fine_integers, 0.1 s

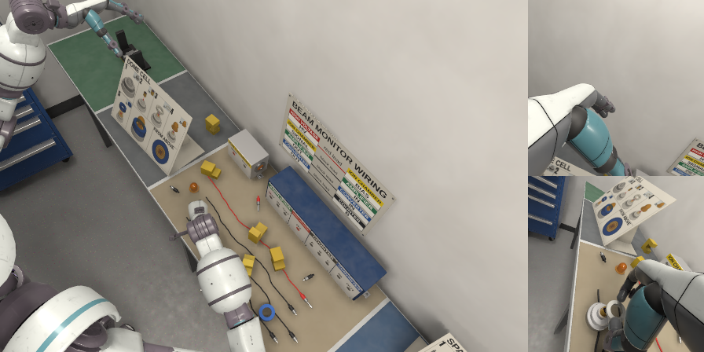R 521 -126 940, 0 -1 -100, 76 65 -1, 19, tips 25 31 134, 25 84 136, 9 56 78. L 733 252 1475, 27 -73 -63, -96 -28 -10, 119, tips 21 14 152, 30 -130 154, 6 -130 154. Camera 116 -538 2293, 46 21 -86, 53 -85 8
52080,-12585,93991,13082,28543,-157,1909,2452,3055,13372,2541,8397,13555,883,5610,7844,73265,25185,147522,19582,-15441,10160,11900,2139,1351,15194,2991,-12957,15361,577,-13009,15449

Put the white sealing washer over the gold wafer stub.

51544,-11758,93693,13276,28976,690,402,2482,3559,13152,2643,7788,13337,885,5615,7836,73244,25186,147520,19581,-15444,10159,11900,2135,1350,15194,2991,-12956,15361,576,-13006,15449
